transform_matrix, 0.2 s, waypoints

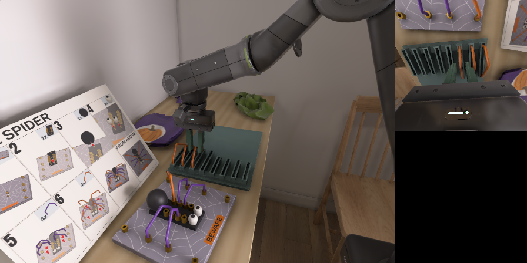R 598 -196 82, 0 0 -100, 100 -1 0, 22. Base. Camera 392 351 459, 30 -82 -48, -94 -33 -2
matrix: 0.014 1.000 -0.001 0.598 1.000 -0.014 0.004 -0.196 0.004 -0.001 -1.000 0.082; gripper: 0.022
base: 0.000 0.000 0.000

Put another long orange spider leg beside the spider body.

matrix: 0.014 1.000 0.000 0.598 1.000 -0.014 0.004 -0.197 0.004 0.000 -1.000 0.079
